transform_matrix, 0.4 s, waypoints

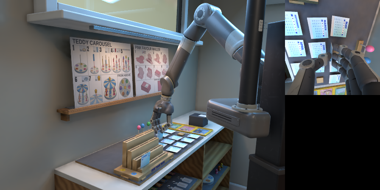R 585 184 85, 12 10 -99, 77 62 16, 0, tips 0 -15 176, 30 7 178, 0 7 178, -30 7 178. Base. Camera -671 697 478, 94 -30 -14, -30 -95 3
matrix: -0.630 0.767 0.122 0.585 0.777 0.621 0.100 0.184 0.001 0.158 -0.987 0.085; gripper: 0.000; thumb: 0.000 -0.015 0.176; index: 0.030 0.007 0.178; middle: 0.000 0.007 0.178; ring: -0.030 0.007 0.178
base: 0.000 0.000 0.000

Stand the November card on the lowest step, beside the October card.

matrix: -0.630 0.767 0.122 0.585 0.776 0.622 0.100 0.184 0.001 0.158 -0.987 0.093; thumb: 0.000 -0.007 0.173; index: 0.030 0.003 0.176; middle: 0.000 0.002 0.176; ring: -0.030 0.003 0.177
